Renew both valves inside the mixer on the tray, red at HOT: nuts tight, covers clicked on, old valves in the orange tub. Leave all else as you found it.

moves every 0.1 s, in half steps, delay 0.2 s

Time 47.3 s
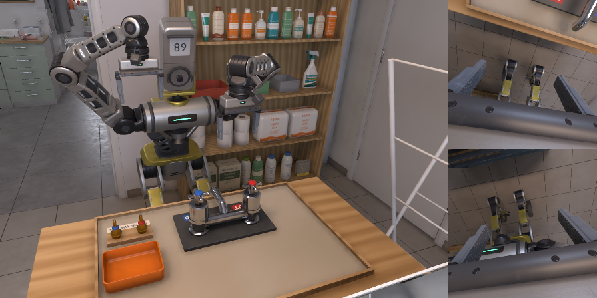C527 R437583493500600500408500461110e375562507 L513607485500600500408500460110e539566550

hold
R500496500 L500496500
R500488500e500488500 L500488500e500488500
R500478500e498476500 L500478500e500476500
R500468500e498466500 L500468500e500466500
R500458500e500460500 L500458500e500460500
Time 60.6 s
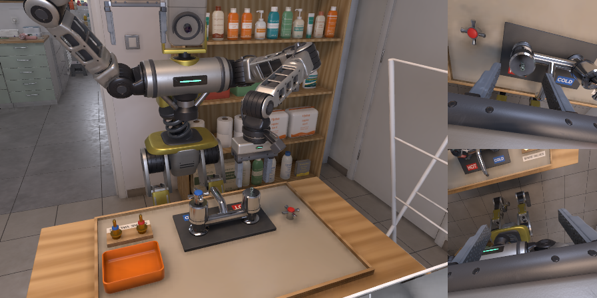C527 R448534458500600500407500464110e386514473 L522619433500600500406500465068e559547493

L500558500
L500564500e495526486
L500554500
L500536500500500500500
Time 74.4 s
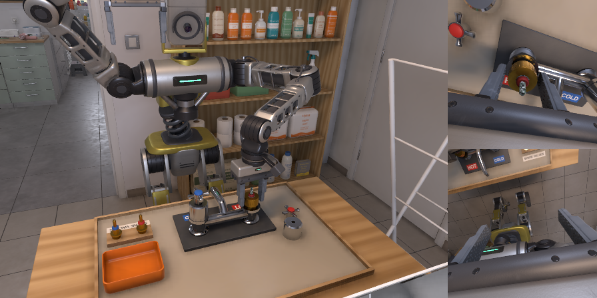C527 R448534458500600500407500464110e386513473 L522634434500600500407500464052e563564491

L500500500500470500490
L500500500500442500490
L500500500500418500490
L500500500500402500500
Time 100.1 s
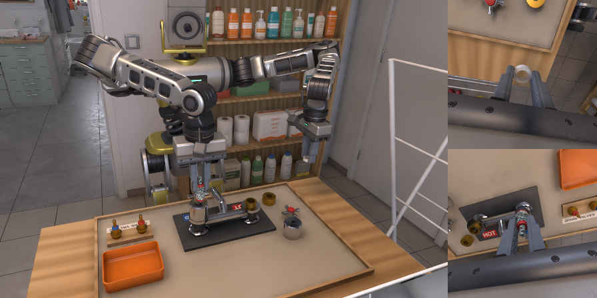C527 R487609408501600500405501469016e426540443 L567617467500600500468500595028e589551535

R427560446500504500500e457542483
R430560447e457550485
R430560451498502500500e461550487
R443548460498502500500
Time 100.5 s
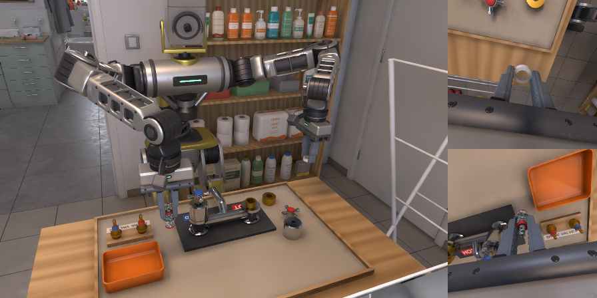C527 R470621396500600501404501471016e415548439 L567617467500600500468500595028e589550535

R460532471
R481516485500502502500
hold
R500500502500500500500
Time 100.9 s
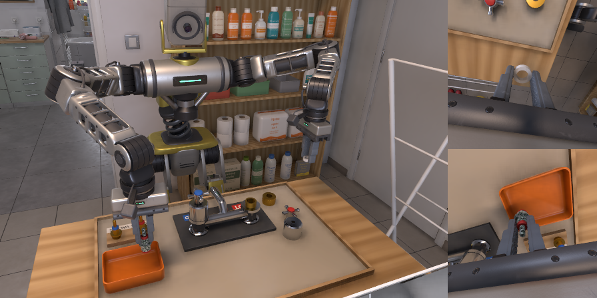C527 R459631389500600500404500472016e409557437 L567617467500600500468500595028e589550535

hold
hold
R502514500
R502528500
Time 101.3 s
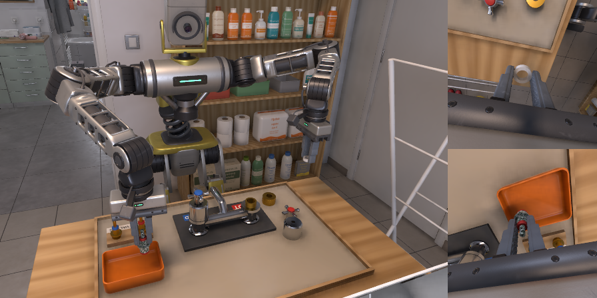C527 R459631389500600500404500472016e409557437 L567617467500600500468500595028e589550535

R500540498
R500544498
R500538500
R502524500
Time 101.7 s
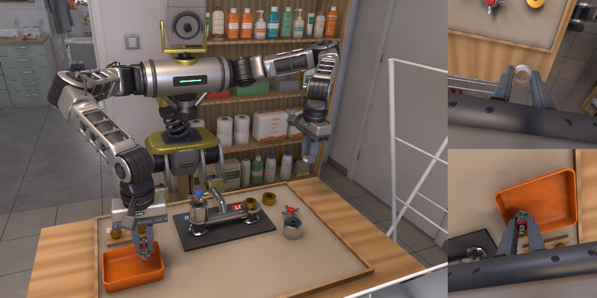C527 R459638388500600500404500473016e409560437 L567617467500600500468500595028e589550535

R500510500
hold
hold
R500502500500500500520
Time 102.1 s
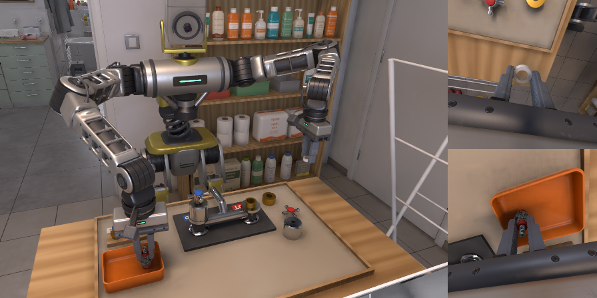C527 R459642388500600500404500472016e410563436 L567617467500600500468500595028e589550535

hold
hold
hold
R500488500
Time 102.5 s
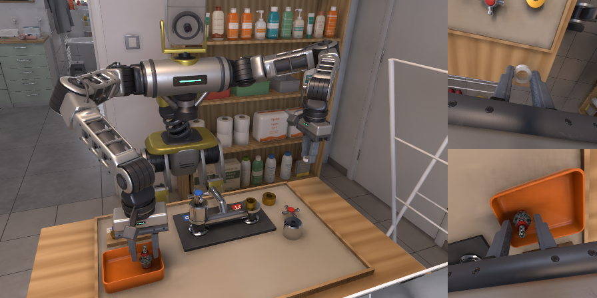C527 R459642388500600500404500472036e410563436 L567617467500600500468500595028e589550535

R500470500
R499450508
R494436523500498500500
R486446545500496500500e457456513
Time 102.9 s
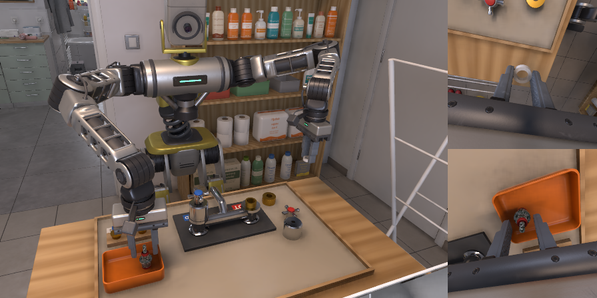C527 R459638389500600500404500472036e410562436 L567617467500600500468500595028e589550535

R475478570500494500500e441462519
R471502587502492500500e431484519
R469508591502492500500e429502520
R474508578500494500500
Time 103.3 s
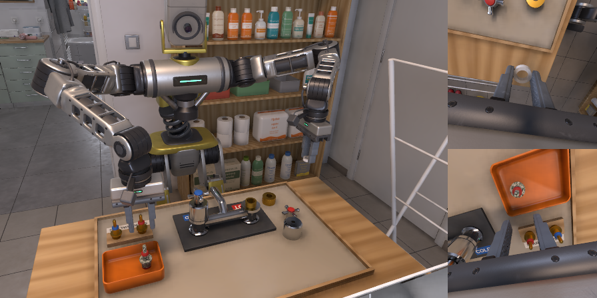C527 R455630401500600500405500469036e400553439 L567617467500600500468500595028e589551535

R482506558500494500500
R491504535
R495502514
hold
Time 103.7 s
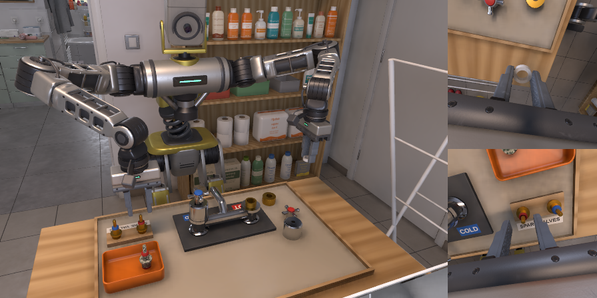C527 R450631416500600499407500464036e388553443 L567617467500600500468500595028e589551535

R500500500
hold
R500508500
R500522500
R500536502
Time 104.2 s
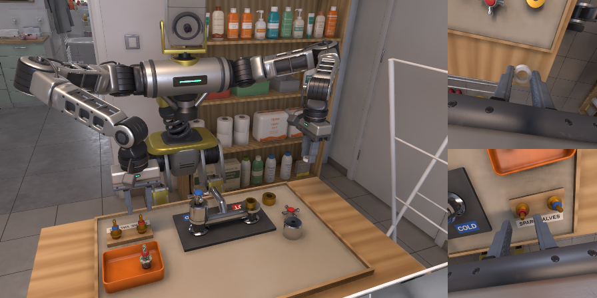C527 R450631417500600500407500464036e387553444 L567617467500600500468500595028e589551535

R500544502
R500542500
R500534500
R500522500
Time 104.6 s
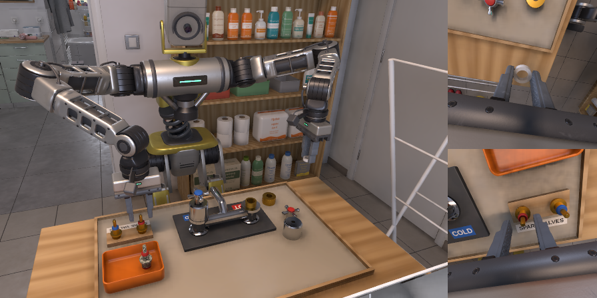C527 R450637417500600500407500464036e388556443 L567617467500600500468500595028e589551535

hold
hold
R500500500500500500464
hold
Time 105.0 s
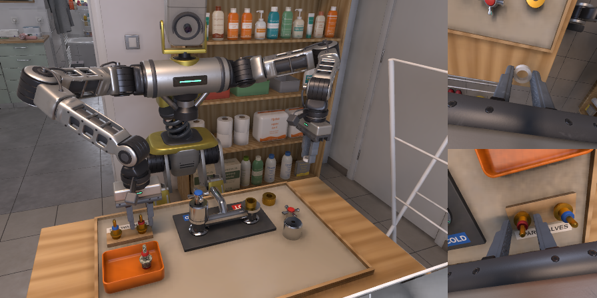C527 R450643417500600500407500464036e389559442 L567617467500600500468500595028e589551535

hold
hold
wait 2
R500476500
R506448502e498472506
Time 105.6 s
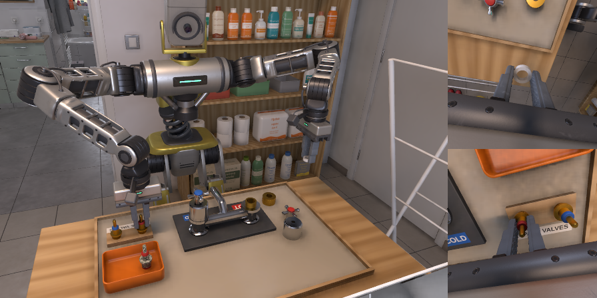C527 R450643417500600500407500464016e389559442 L567617467500600500468500595028e589551535

R529428508
R551420512
R565418515
R572420516
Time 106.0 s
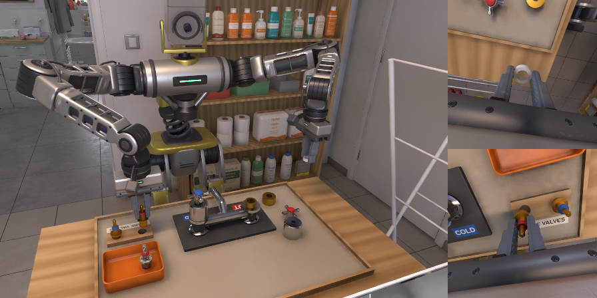C527 R452634417501600500407500464016e389554443 L567617467500600500468500595028e589550535

R576422518
R580428518e566462501
R588448519e578466502
R598468522
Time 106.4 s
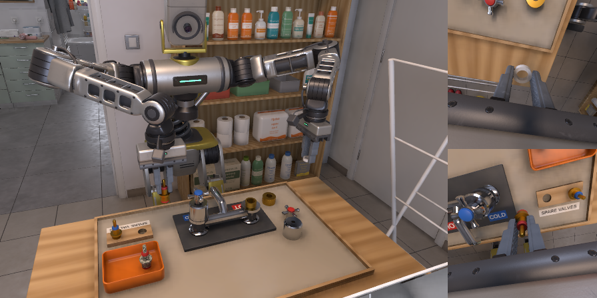C527 R467616421500600500407500464016e400546442 L567617467500600500468500595028e589550535

R604490524
R604506524
R602522524
R598536522
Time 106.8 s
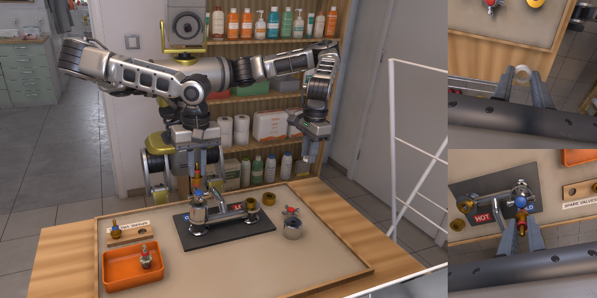C527 R488608426500600500407500464016e419542442 L567617467500600500468500595028e589550535

R594544521
R590546521e590534523
R574540516
R551528512
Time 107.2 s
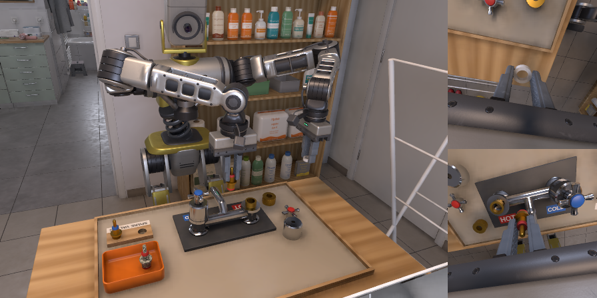C527 R510615431500600500407500464016e441548444 L567617467500600500468500595028e589550535

R524514504
hold
hold
hold
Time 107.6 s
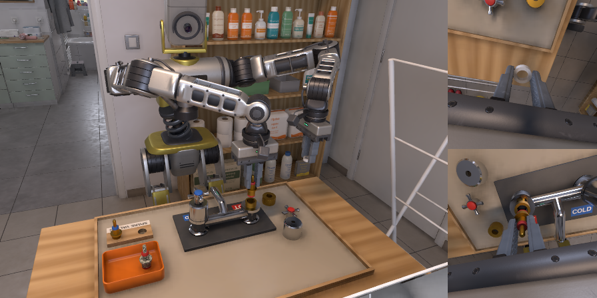C527 R522621434500600500407500464016e453554448 L567617467500600500468500595028e589550535

R500512500
R500526500
R500532500
R500530500
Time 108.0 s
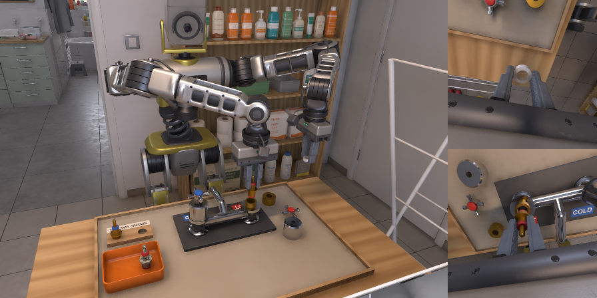C527 R522622434500600500407500464016e453554448 L567617467500600500468500595028e589550535

R500528500
R500524500
R500514500
hold
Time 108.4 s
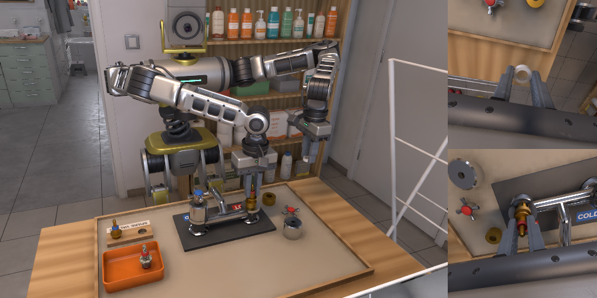C527 R522628434500600500407500464016e453558447 L567617467500600500468500595028e589550535

hold
R500502500500500500520
hold
hold
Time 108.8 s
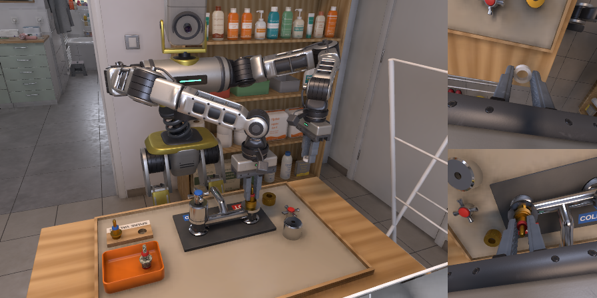C527 R522631434500600500407500464016e453559447 L567617467500600500468500595028e589550535

hold
R500486500
R500464500
R488444497 L491500493
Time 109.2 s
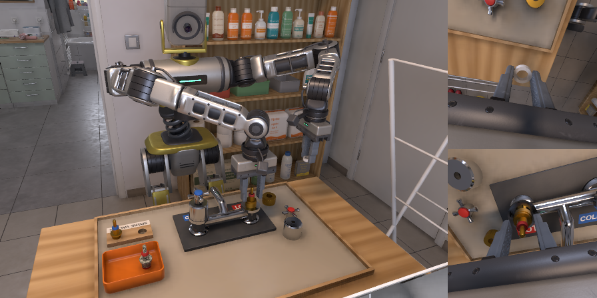C527 R522631434500600500407500464036e453559447 L567617467500600500468500595028e589550535

R469434492 L474500480
R443442486 L451500464
R416468483500502500500e420460478 L432500449e471478432
R400488480502504500500e406468477 L421500440
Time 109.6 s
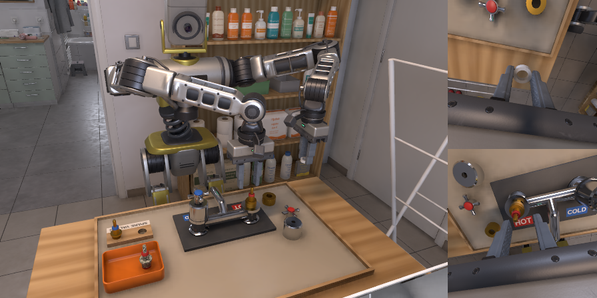C527 R518619432500600500407500464036e449552446 L563617464500600500468500595028e588550532

R394496478502504502500 L419500438
R396498478 L417500438
R396500478500502500500 L417502438
R396500478500504500500 L419502438
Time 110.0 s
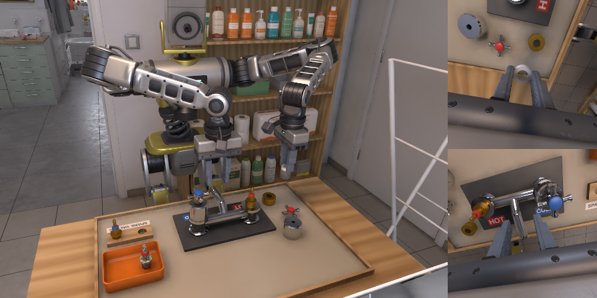C527 R496616428500600500406500466036e429545442 L546618451500600501468500595028e579546515

R396500478e408494505 L419500440
R396502478500502502500e411498511 L430500449
R398502478500504502500e411506515 L447500460
R396504478e411510521 L468502476
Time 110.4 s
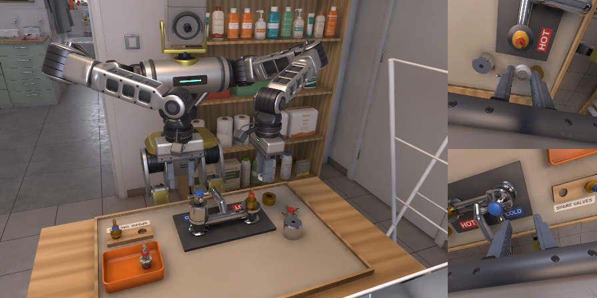C527 R473616423501600500405501468036e407544441 L528618438500600501468499595028e566546499

R396504478500502502500e414510527 L487500491
R398504480500502500500
R400504480500504500500
R410504481
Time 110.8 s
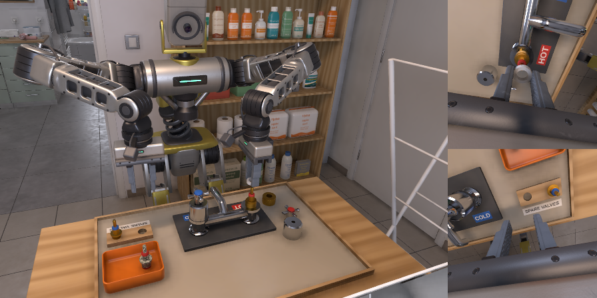C527 R453616419500600500405500470036e387546446 L522618434500600500468500595028e560547493

R433504485
R459502491 L502500500
R484500495500502502500
hold
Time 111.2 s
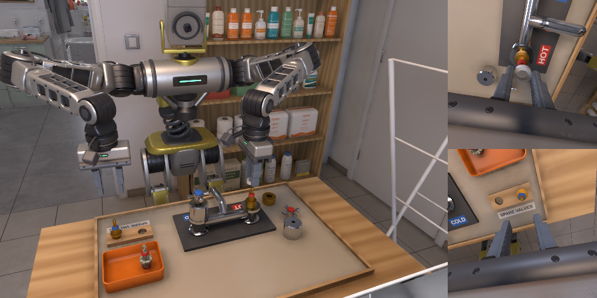C527 R434617415501600500404501472036e373551452 L522618434500600500468500595028e560547493

hold
hold
L500516500
L502532498
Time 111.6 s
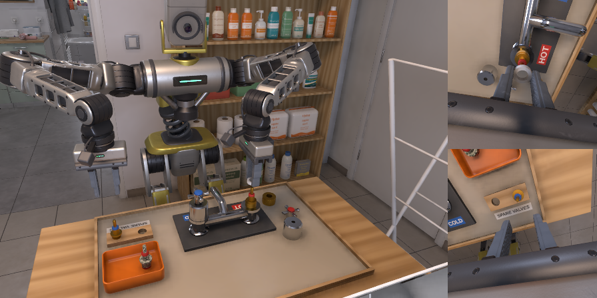C527 R432617415500600500404500473036e372552453 L522618434500600500468500595028e560547493

L502540500
L500538500
L498532500
L500528500
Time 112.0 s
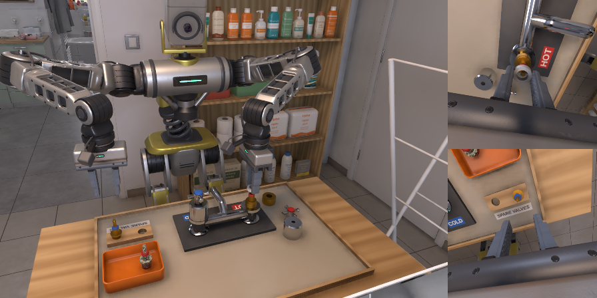C527 R432617415500600500404500473036e372552453 L522623433500600500468500595028e560550492

L500526500
L500524500
L500514500
hold
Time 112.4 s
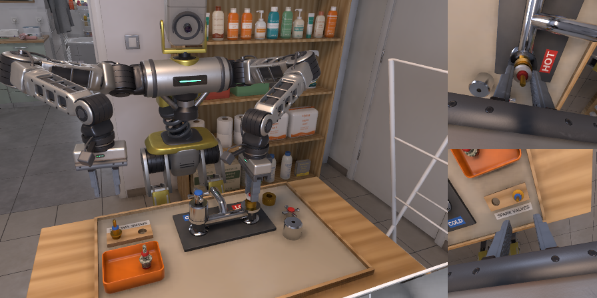C527 R432617415500600500404500473036e372552453 L522631434500600500468500595028e560553491

hold
L500502500500502500516
hold
L500500500500500500500
hold
